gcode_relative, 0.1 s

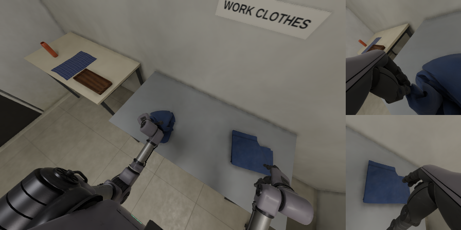R 440 -360 273, 0 0 -100, 97 -25 0, 96, tips 15 -12 123, 26 105 124, 5 106 125, -16 106 122, -40 102 103. L 407 356 166, 6 8 -100, -50 -86 -9, 0, tips 15 -38 124, 21 -50 126, 5 -49 125, -11 -47 122, -28 -49 109. Base. Head 31 63. Camera 214 33 935, 39 23 -89, 52 -85 0

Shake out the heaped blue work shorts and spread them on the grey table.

T2 G91 G1 X5.4 Y1.1 Z12.0 A0.3 B-0.4 C-3.8 S0.0
